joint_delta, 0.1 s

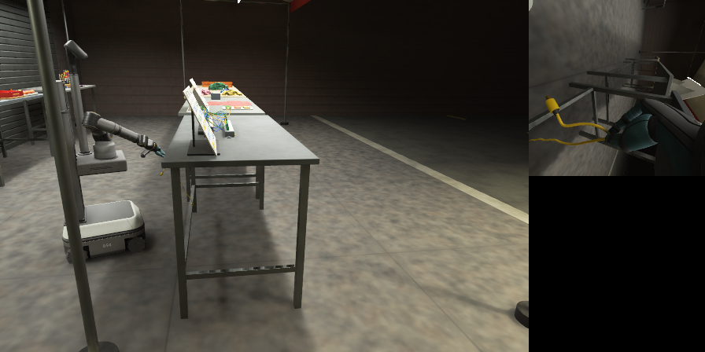R joints 110 62 76 138 -20 10 -125, 424 -93 605, 69 -18 -70, 25 97 0, 0, tips 13 34 105, 14 45 106, 5 38 52. Torso joints 259. Base. Camera 20 -2366 1203, 43 85 -31, 90 -44 2

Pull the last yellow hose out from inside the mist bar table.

R505495509501506504502500t501517493i503481492m500500500 T526
